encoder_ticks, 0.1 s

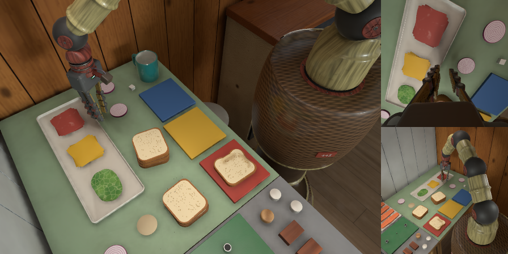R joints 91 47 18 68 6 47 22, 37 -721 80, 7 0 -100, -89 45 -6, 26. Torso joints 292. Base. Camera 616 -441 759, -59 2 -80, 3 100 0
3084,2588,2249,2820,2113,2585,2294,26,292,0,0,2048

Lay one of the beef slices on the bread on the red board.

3089,2678,2199,2707,2078,2647,2412,25,292,0,0,2048
